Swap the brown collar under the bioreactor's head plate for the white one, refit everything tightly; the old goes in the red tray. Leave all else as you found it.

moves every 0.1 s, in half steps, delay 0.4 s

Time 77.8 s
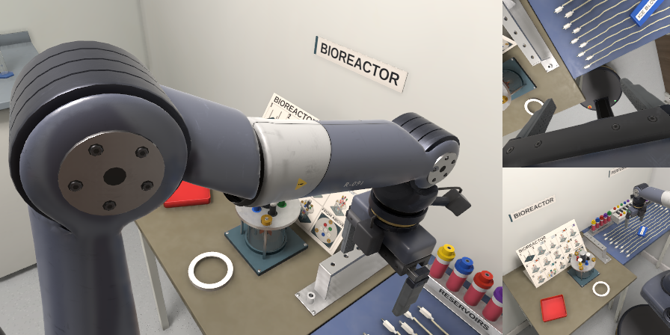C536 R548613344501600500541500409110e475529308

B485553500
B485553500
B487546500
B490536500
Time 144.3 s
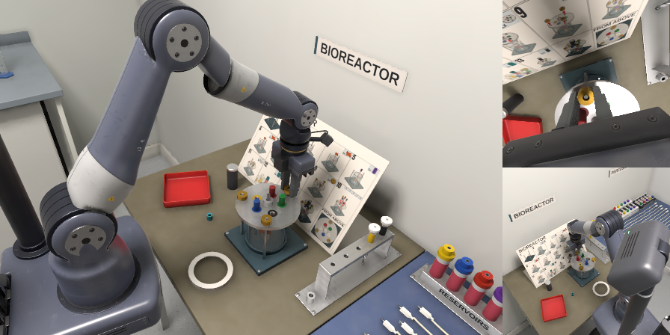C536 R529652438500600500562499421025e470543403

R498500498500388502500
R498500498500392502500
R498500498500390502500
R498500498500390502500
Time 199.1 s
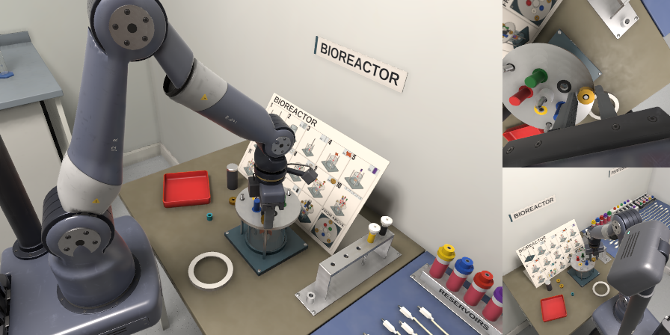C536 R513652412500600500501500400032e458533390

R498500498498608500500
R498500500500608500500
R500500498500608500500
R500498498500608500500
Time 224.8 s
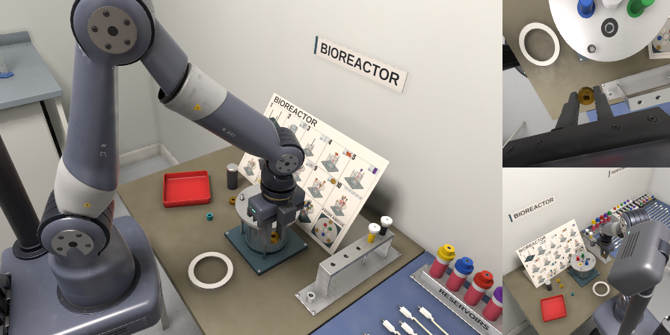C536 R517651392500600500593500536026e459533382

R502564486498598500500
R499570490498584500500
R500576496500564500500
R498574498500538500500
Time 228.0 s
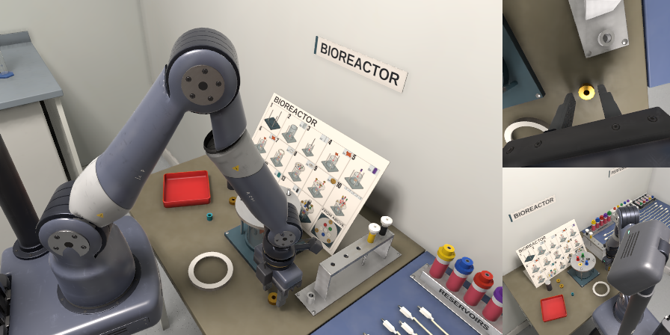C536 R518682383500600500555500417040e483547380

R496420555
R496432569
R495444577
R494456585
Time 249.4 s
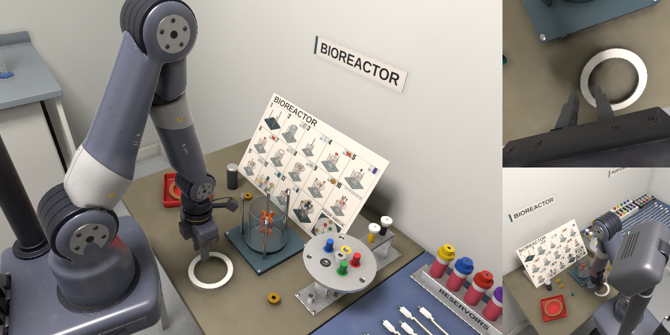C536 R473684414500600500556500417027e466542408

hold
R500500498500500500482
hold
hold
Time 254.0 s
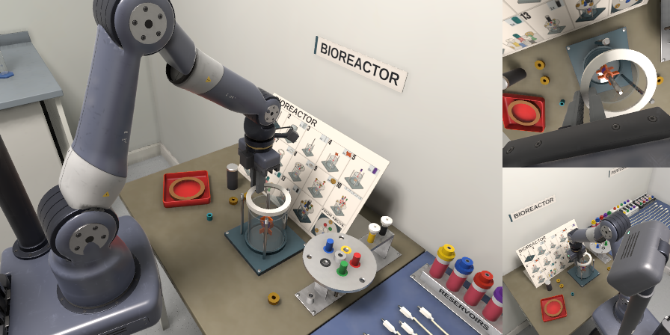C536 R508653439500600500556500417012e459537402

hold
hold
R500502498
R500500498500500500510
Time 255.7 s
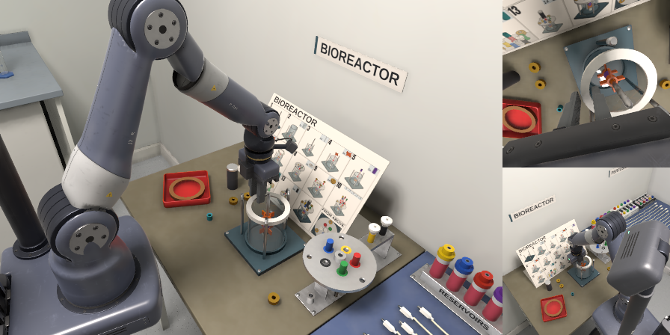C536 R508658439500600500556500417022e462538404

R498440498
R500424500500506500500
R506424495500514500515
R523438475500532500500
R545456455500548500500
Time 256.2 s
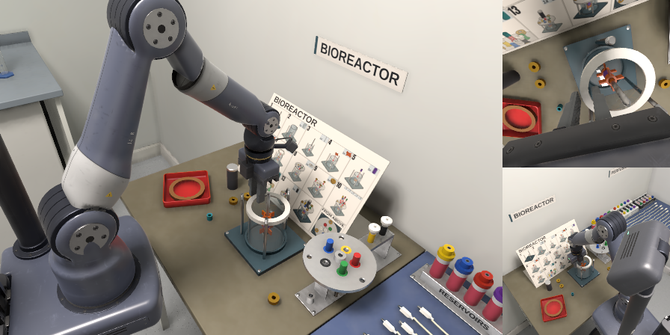C536 R508656439500600500556500417022e460537403

R563472436500556502500
R570482430500558500500
R574490425500558500500
R574498425500558500500
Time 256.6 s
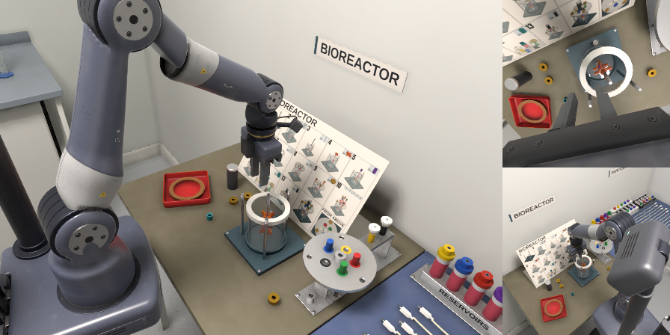C536 R511639435501600500541500409037e454533395

R574504425498558500500
R572510427498556500500
R572518427500556498500
R570526430500556498500
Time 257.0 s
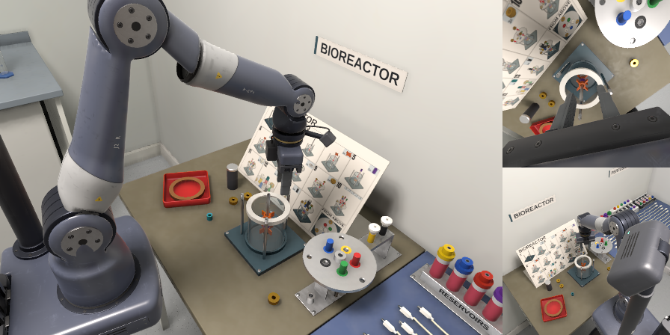C536 R525636422500600500504500400037e459534392

R567536432498556498500
R561548439498558500500
R541554457500558500500
R521550475500554498500
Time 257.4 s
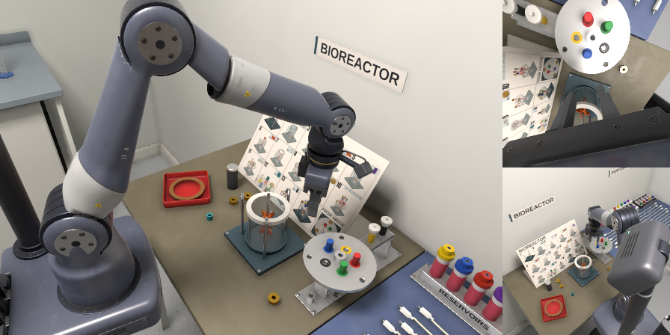C536 R542639404500600501457500410037e472540386

R507528491500532498500
R500508498500510498500
hold
hold
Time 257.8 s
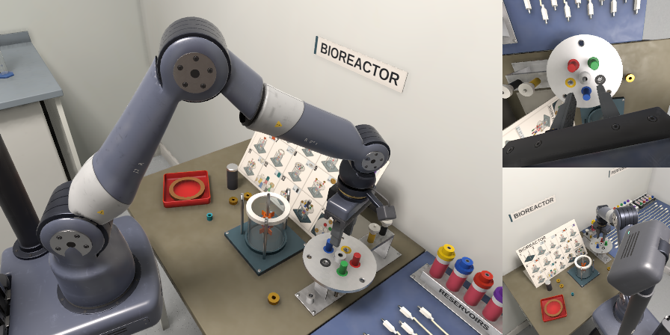C536 R553648393499600500426500433037e482546384

R498498500500500500500
hold
R498508500
R498524500
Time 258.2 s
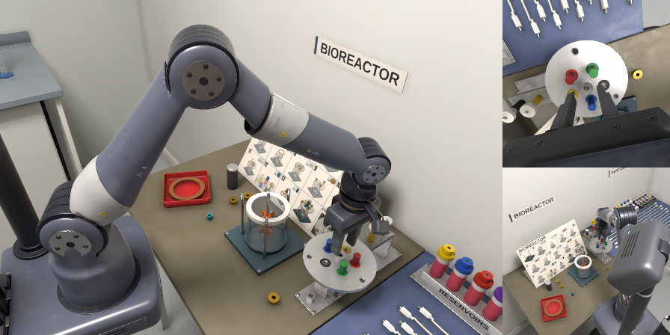C536 R554652392500600500417500444037e484548383

R498532500
R498534498
R498528498
R496520498
R498512500
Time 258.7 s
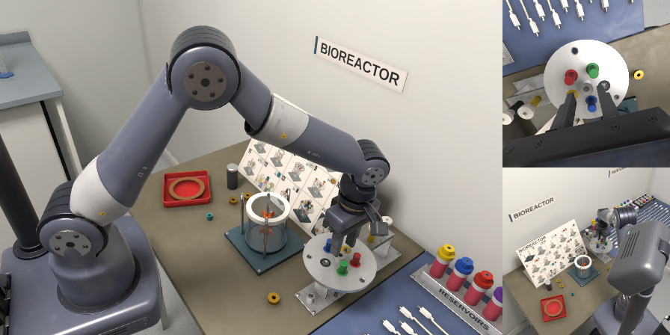C536 R554655392500600500417500444037e485549384

hold
hold
R498498498500500500463
hold
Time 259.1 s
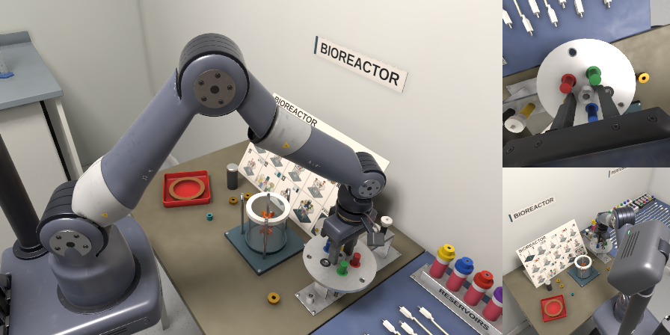C536 R554661392500600500417500444037e488551384

hold
hold
hold
hold
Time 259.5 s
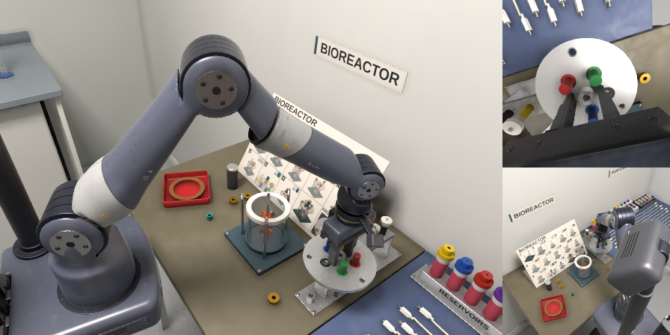C536 R554661392500600500417500444029e488552384

R498486500
R498470500
R500442498
R500418498
R500398498500496498500
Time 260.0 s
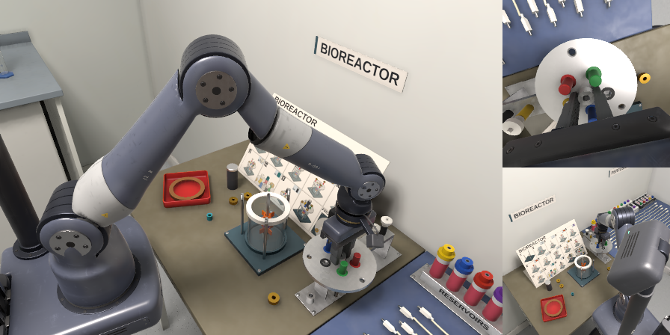C536 R554661392500600500417500444025e487551384

R496396502500486500500
R483398514500462500500
R467408530500440500500
R449424544500430500500
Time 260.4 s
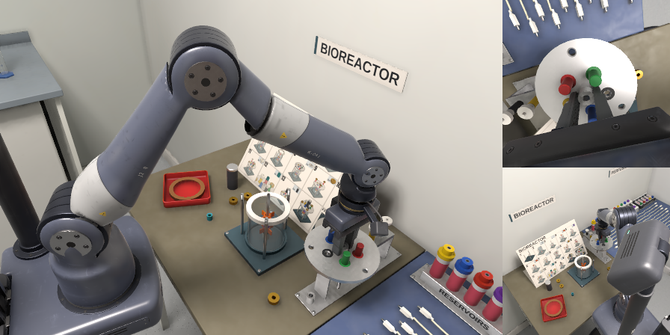C536 R554651392500600500417500444025e483547383

R436440556500428500500
R427454565502428500500
R423466567502428500500
R421476569500428500500
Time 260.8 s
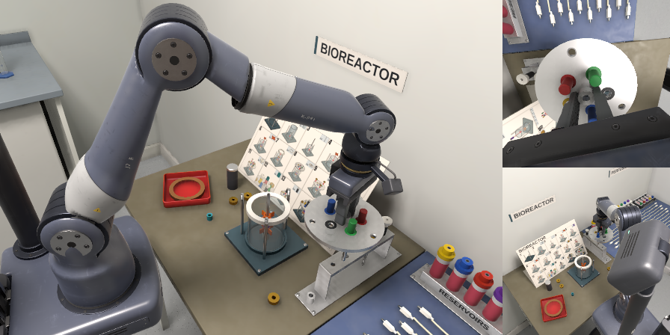C536 R549628397500600500440500420025e470538384

R419484570500428500500
R421492567500428502500
R425500565500430502500
R445518549502442500500
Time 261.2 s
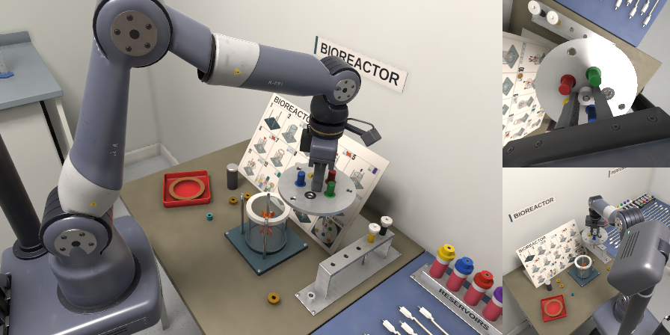C536 R536620409500600500484500401025e459533387

R467536528502456500500
R485548510500476500500
R494552503
R498532498
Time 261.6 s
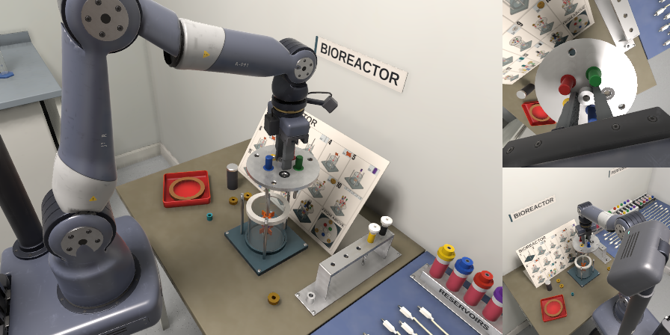C536 R519618425500600499538499407025e449530389

hold
hold
hold
R500506498500502500500
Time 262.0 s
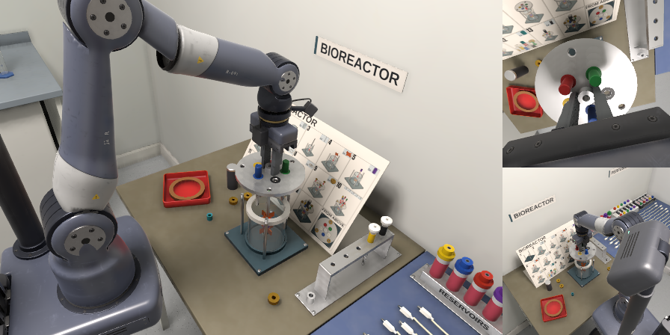C536 R515630429500600500556499417025e451531391

R500516498
R500524498
R500530498
R500532498
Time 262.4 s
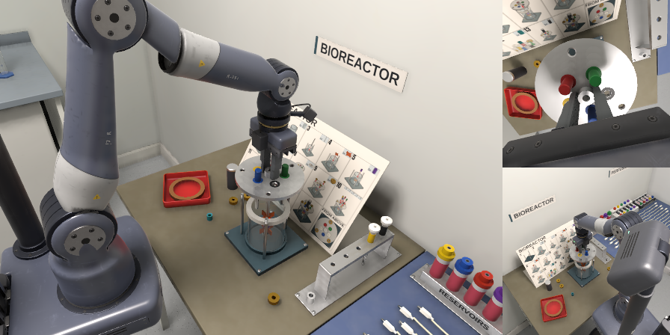C536 R515630429500600500556500417025e451531391

R498530498
R498526498
R500520498
R500520498
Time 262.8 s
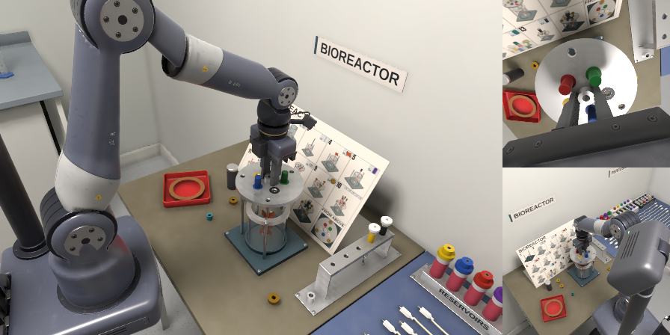C536 R515636429500600500555499417025e453532393

R498520498
R498520498
R500518498
R500510498
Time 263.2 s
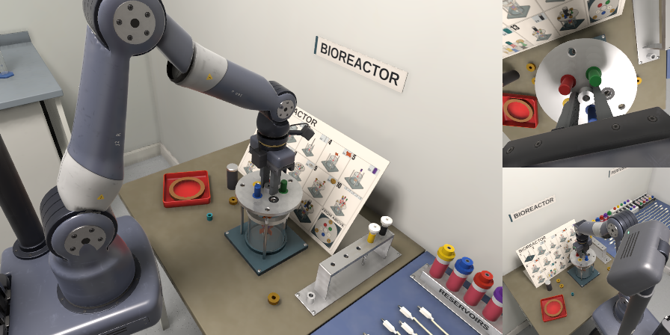C536 R515643429500600500555499417025e456534395

hold
hold
R498502498
R498512498
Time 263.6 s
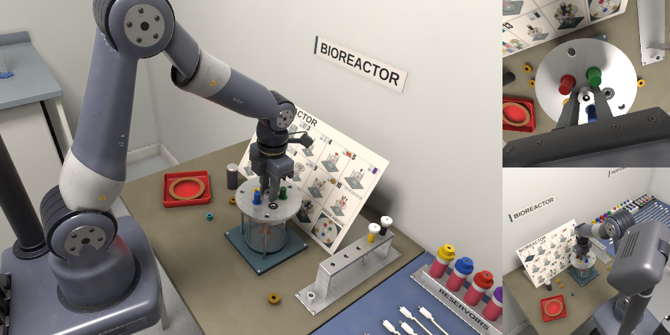C536 R515648429500600500555500417025e459535396

R498514498
R500512498
R500512498
R498510498
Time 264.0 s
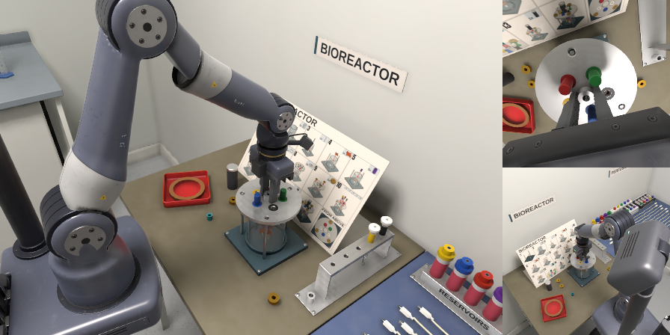C536 R515649429500600500555500417025e460535397

R498504498
hold
hold
R500498498
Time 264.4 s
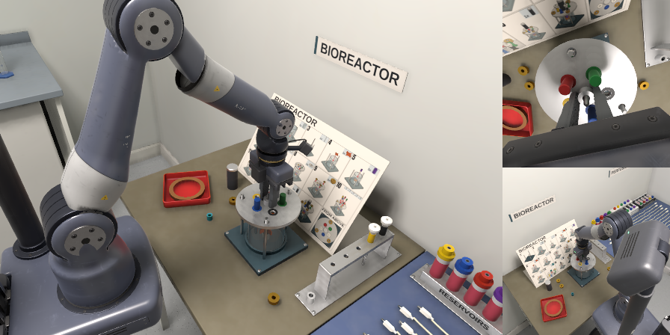C536 R515653429500600500555500417025e462537398

R500500498502500500512
R500498498
hold
hold
hold
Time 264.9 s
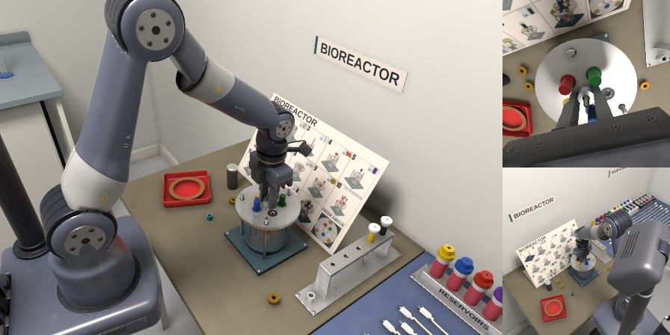C536 R515653429500600500555500417030e462537398

hold
R498472498
R498444498500502500500
R500442498500508500500
R497456508498514502503
R484478554498520502500
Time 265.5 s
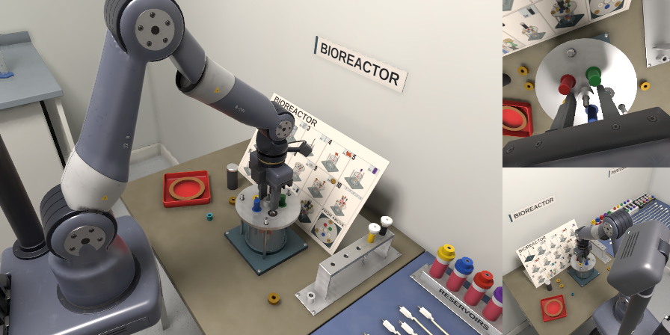C536 R515653429500600500555500417037e462537398

R471500600500526500500
R467518613500528500500
R469528602500528500500
R474542590502528500500
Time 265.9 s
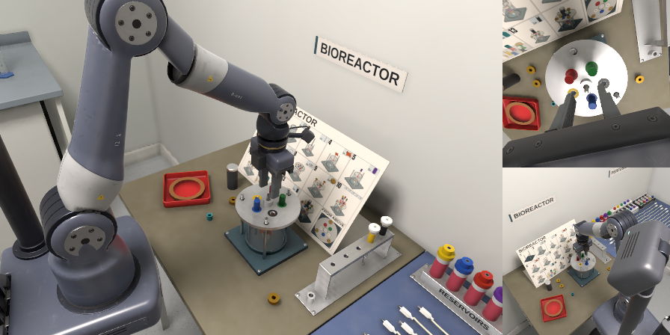C536 R514642431500600500549500413040e456534397

R477554581502526500500
R478568569500526500500
R481578561500528500500
R487588544502528500500
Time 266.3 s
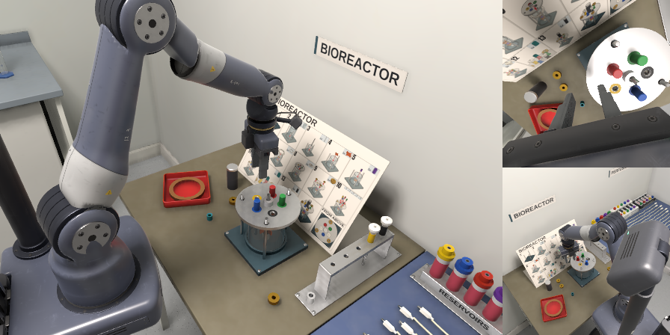C536 R509645452500600499532499405040e458537406

R491590529502528500500
R494580515502528498500
R496562504502526498500
R498532498502514500500
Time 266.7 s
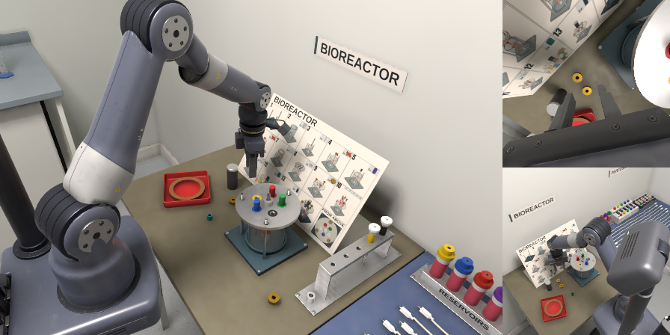C536 R504662469500600499509499400040e464549423

hold
R500498498500500500500
R500498498
hold
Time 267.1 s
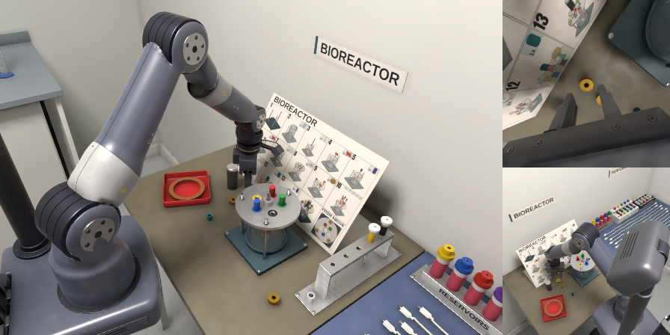C536 R503677473500600500491500400040e467556429

R500502496
R500516496
R498530498
R498536498
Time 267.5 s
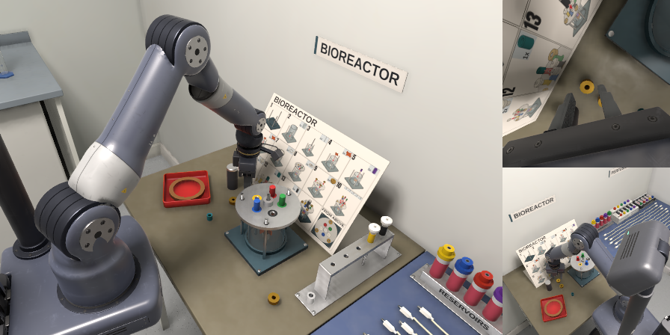C536 R503678473500600500489500401040e468556429

R500534498
R500526498
R500516498
hold
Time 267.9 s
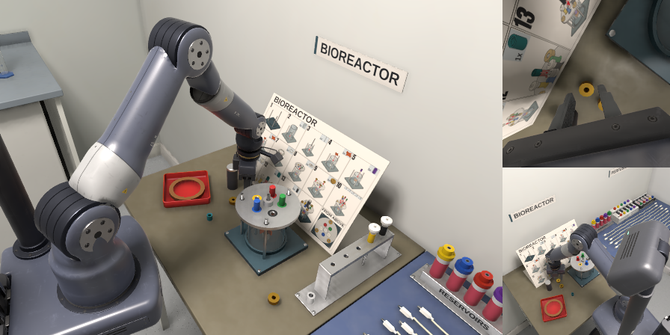C536 R503682473500600500490500401040e469558431

R500500498
R500498498500500500460
hold
hold
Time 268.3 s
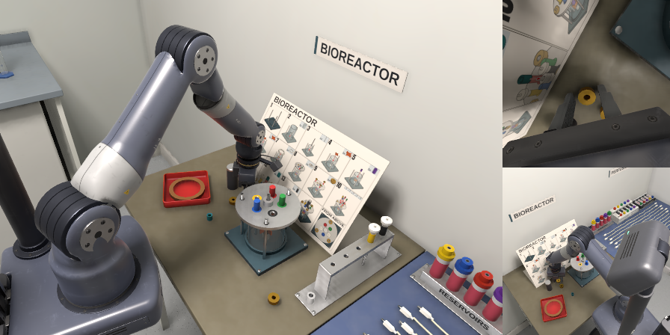C536 R503688473500600500490500401040e471562433

hold
hold
hold
R500486498
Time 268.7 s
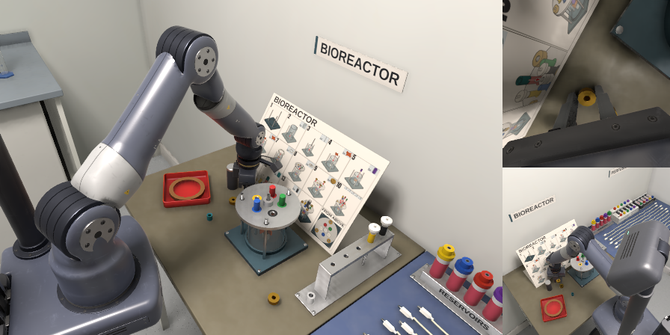C536 R503688473500600500490500401026e471563433

R500472498
R500450496502492500500
R500434496500476500500
R501430494500444500500
R503432492500416500500
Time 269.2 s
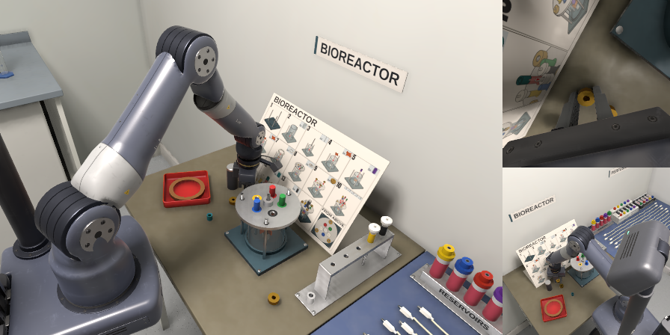C536 R503687473500600500490500401025e470561432

R509432487500400502500
R514436480500398502500
R519440474500398500500
R521444469500398500500
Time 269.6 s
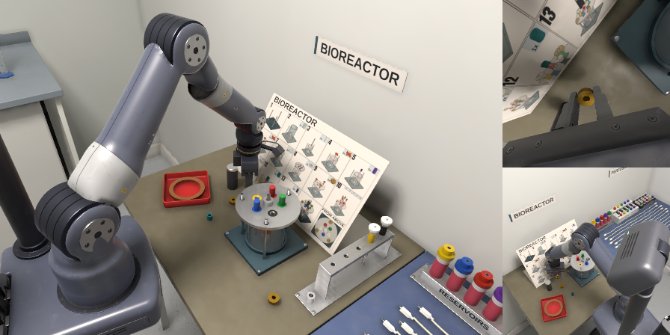C536 R503673472500600500519500402025e466552426

R526448465500398500500
R530454460500398500500
R531460456500398500500
R533466452500398502500
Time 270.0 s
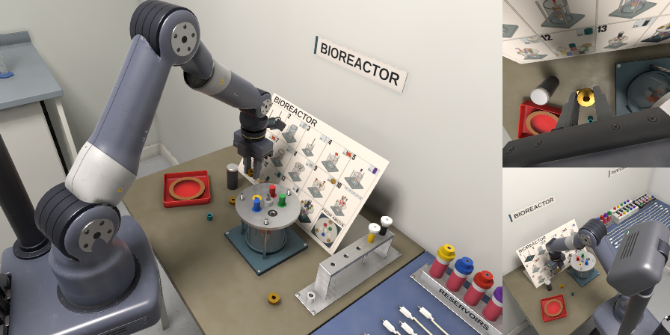C536 R506661469500600500576500435025e464547421

R537472450500398502500
R539476449502398500500
R538482447502400500500
R538488445500398500500
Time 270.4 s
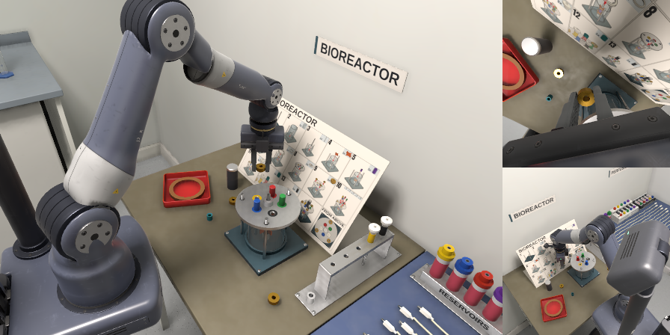C536 R513650459500600500599500515025e463542411

R538494447500396500500
R537498452502396500500
R528504463502398500500
R517508476502406498500
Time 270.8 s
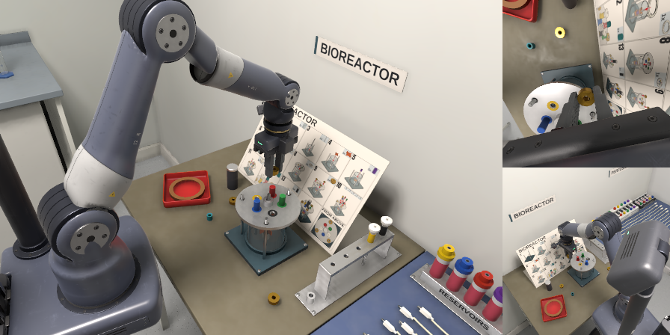C536 R521646448499600500561500579025e465541405

R509506487500440498500
hold
hold
hold
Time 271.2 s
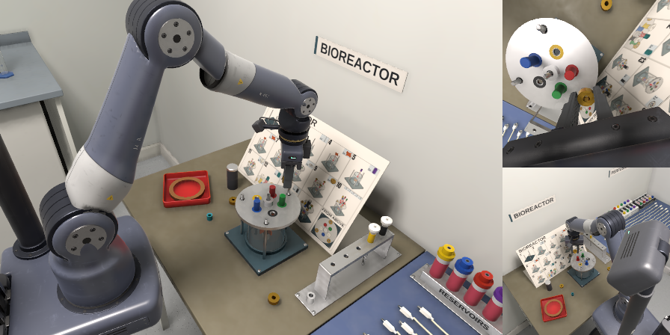C536 R528646439499600500489500599025e468541402

R496514500
R496528500
R498528498
R500518498
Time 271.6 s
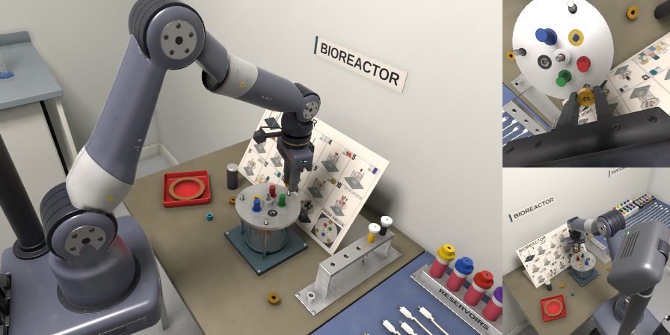C536 R529647438500600500472500596025e469541402

hold
hold
R498506498500544500500
R498506498500590500500
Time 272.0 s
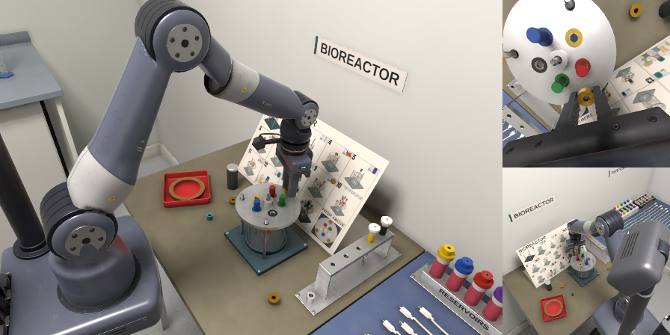C536 R529652438500600500472500596025e471543403

R498506498500610500500
R498506498500612500500
R498504498498612500500
R498504498498610500500
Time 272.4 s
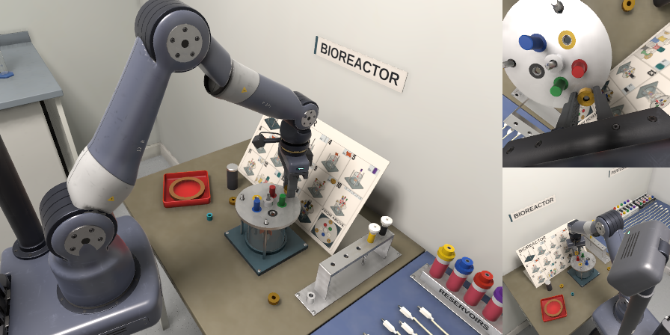C536 R529652438500600500493500600025e471543403

R498504498498610500500
R498504498500612500500
R498504498500610500500
R498504498498612500500
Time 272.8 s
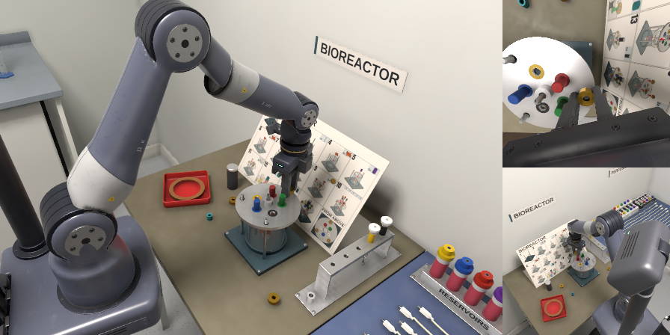C536 R529652438500600500568500573025e471543403

R498504498498610500500
R498504498500612500500
R498504498500612500500
R498504498500612500500
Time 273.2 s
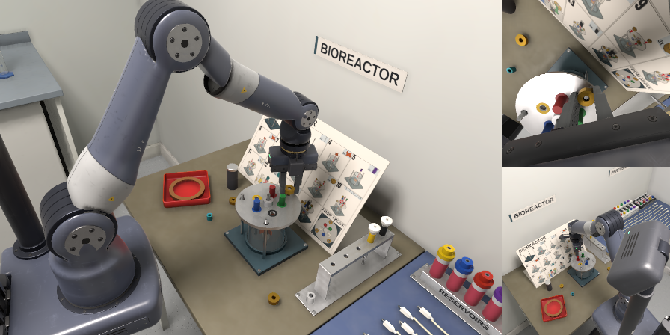C536 R529652438500600500599500490025e470543403

R498504498500612500500
R498504498498610500500
R498504498498610500500
R498504498500612500500
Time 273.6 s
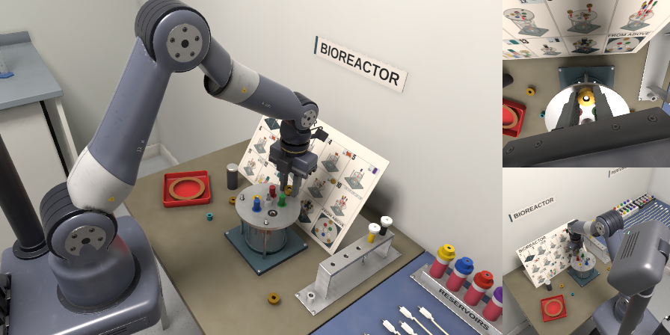C536 R529652438500600500568500426025e470543403

R498504498500610502500
R498504498500612502500
R498504498498610500500
R498504498498604500510
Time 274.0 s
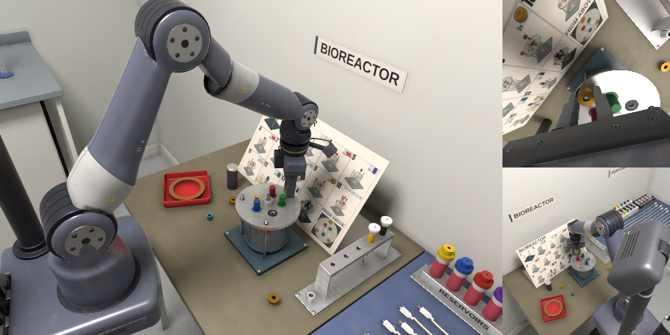C536 R529652438501600500482500402025e470543403

R498504498500566500507
R498504498500524502500
hold
hold
